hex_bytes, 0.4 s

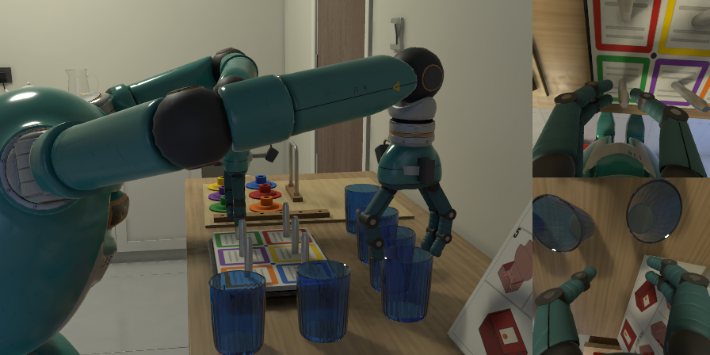R 187 297 851, -1 100 3, 93 0 37, 70, tips 0 -44 145, 12 43 146, -12 43 146. L -61 355 1220, 1 100 4, 13 4 -99, 23, tips 0 21 146, 12 -19 147, -12 -20 147. Base. Camera 436, 0 22 97, 100 1 0

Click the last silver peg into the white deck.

8008008008008008007228008008008008008008008008008047E65F4800800800CE180080080080080080080080F7FC800800800
